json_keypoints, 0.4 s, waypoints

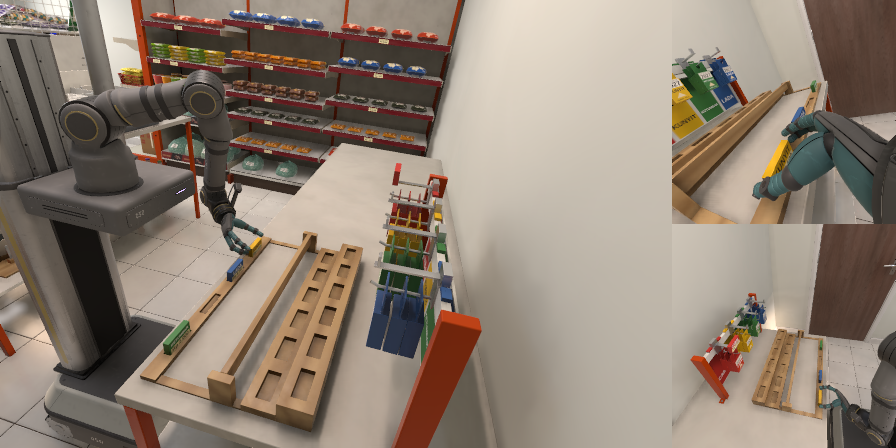R 425 61 819, 93 0 -37, 0 -100 0, 71, tips 13 -3 104, 18 81 106, 3 81 105. Base. Camera 767 -629 1313, -15 86 -48, 97 23 11
{"arm": {"points": [313.7, 61.0, 863.5, 425.2, 106.5, 819.1, 425.2, 15.7, 819.1], "thumb": [13.2, -2.6, 104.5], "index": [17.7, 80.7, 105.6], "middle": [3.2, 80.8, 105.2]}, "base": [0.0, 0.0, 0.000]}

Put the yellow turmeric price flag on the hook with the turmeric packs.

{"arm": {"points": [315.0, 60.0, 850.7, 426.6, 99.2, 807.3, 427.1, 22.2, 807.4], "thumb": [12.6, 6.1, 104.6], "index": [17.7, 74.4, 105.6], "middle": [3.2, 73.9, 105.2]}}
